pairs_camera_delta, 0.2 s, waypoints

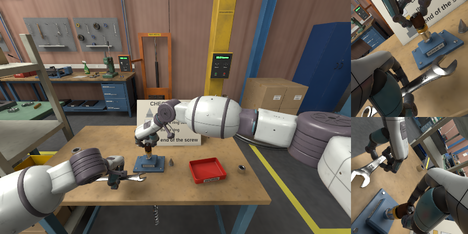R -139 140 703, -3 67 74, -100 2 -5, 13, tips 22 35 153, 23 83 154, 9 55 80. L -256 283 624, -5 87 48, 6 49 -87, 6, tips 25 -39 133, 26 -77 135, 9 -55 79. Base. Camera 593, 0 -88 -47

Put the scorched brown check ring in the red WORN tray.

R: position x=+0 y=-11 z=-7 grip=-13 thumb thumb_x=+3 thumb_y=+27 thumb_z=-9 index index_x=+5 index_y=-29 index_z=-10 middle middle_x=+0 middle_y=+0 middle_z=+0 | L: position x=+0 y=-1 z=-1 grip=-6 thumb thumb_x=+1 thumb_y=-10 thumb_z=-4 index index_x=+2 index_y=+10 index_z=-4 middle middle_x=+0 middle_y=+0 middle_z=+0 | base forward=+0 left=+0 turn_left=+0.0
